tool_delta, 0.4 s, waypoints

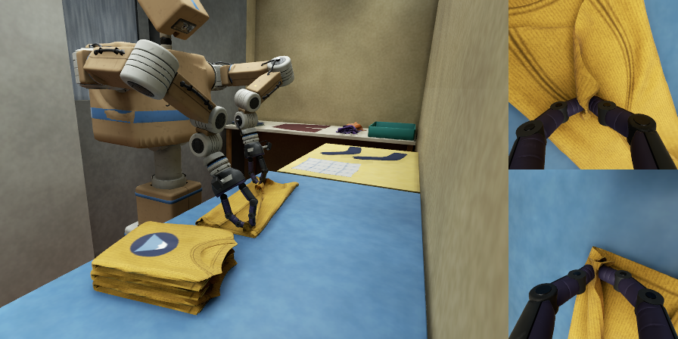R -6 335 733, 51 82 -27, -82 55 13, 1, tips 0 -5 147, 0 12 147. L 32 331 1069, 26 94 -21, 60 -33 -73, 1, tips 0 1 145, 0 -16 145. Base. Camera 1169, 1 26 97, 100 -2 0

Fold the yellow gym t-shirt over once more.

R500499502500500500499t500518491i500476488 L500500500500500500499t500487493i500520492 B500500500
